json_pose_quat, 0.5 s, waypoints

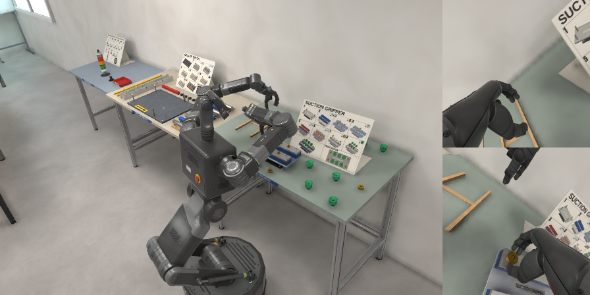R 479 130 956, 0 -1 -100, 100 3 0, 29, tips 17 25 124, 24 70 126, 5 67 125, -10 42 57, -22 41 51. L 617 263 1042, 0 0 -100, -100 -9 0, 53, tips 15 -13 124, 23 -81 125, 7 -81 125, -10 -40 66, -21 -39 59. Base. Camera -577 -1288 2066, 39 74 -55, 85 -52 -11
{"right": {"position": [0.479, 0.130, 0.956], "rotation": [0.004, 0.697, 0.717, -0.001], "gripper": 0.029, "thumb": [0.017, 0.025, 0.124], "index": [0.024, 0.070, 0.126], "middle": [0.005, 0.067, 0.125], "ring": [-0.010, 0.042, 0.057], "little": [-0.022, 0.041, 0.051]}, "left": {"position": [0.617, 0.263, 1.042], "rotation": [0.000, -0.739, 0.674, -0.003], "gripper": 0.053, "thumb": [0.015, -0.013, 0.124], "index": [0.023, -0.081, 0.125], "middle": [0.007, -0.081, 0.125], "ring": [-0.010, -0.040, 0.066], "little": [-0.021, -0.039, 0.059]}, "base": [0.000, 0.000, 0.000]}

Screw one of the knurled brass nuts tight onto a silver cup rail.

{"right": {"position": [0.479, 0.130, 0.957], "rotation": [0.003, 0.343, 0.939, -0.003], "gripper": 0.037, "thumb": [0.015, 0.021, 0.124], "index": [0.023, 0.073, 0.125], "middle": [0.005, 0.072, 0.125], "ring": [-0.010, 0.040, 0.064], "little": [-0.021, 0.040, 0.058]}, "left": {"position": [0.618, 0.263, 1.043], "rotation": [0.000, -0.741, 0.672, -0.003]}, "base": [0.000, 0.000, -0.001]}
